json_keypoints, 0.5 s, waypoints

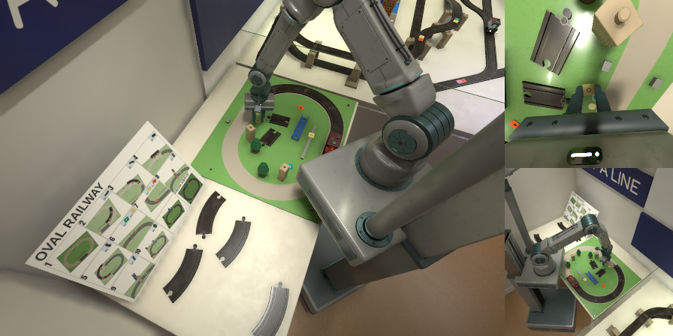R 507 177 826, -1 0 -100, 44 90 0, 22. Base. Camera -109 516 1617, 45 -23 -86, -43 -90 2
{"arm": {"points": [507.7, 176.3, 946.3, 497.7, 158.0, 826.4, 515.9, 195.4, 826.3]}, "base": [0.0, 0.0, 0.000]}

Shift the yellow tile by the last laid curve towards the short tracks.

{"arm": {"points": [506.5, 176.4, 938.5, 497.7, 160.4, 818.5, 513.6, 193.1, 818.5]}, "base": [-0.1, 0.0, 0.000]}
